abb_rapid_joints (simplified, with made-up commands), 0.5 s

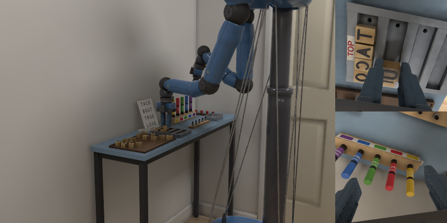R joints 26 -9 138 0 -110 -35, 372 -357 224, 29 -14 -95, -13 97 -19, 94. L joints -36 20 72 0 -92 109, 466 -62 51, 0 0 -100, -96 29 0, 25. Torso joints 765. Base. Camera -67 2035 531, 24 -95 -18, -97 -24 0
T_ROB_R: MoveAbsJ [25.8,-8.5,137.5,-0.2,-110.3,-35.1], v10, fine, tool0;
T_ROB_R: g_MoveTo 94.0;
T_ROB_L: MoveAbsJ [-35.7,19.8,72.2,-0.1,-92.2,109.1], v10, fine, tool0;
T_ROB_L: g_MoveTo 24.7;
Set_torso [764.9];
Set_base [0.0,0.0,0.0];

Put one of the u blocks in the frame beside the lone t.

T_ROB_L: MoveAbsJ [-35.5,20.0,68.7,-0.1,-88.9,109.4], v40, fine, tool0;
T_ROB_L: g_MoveTo 39.7;
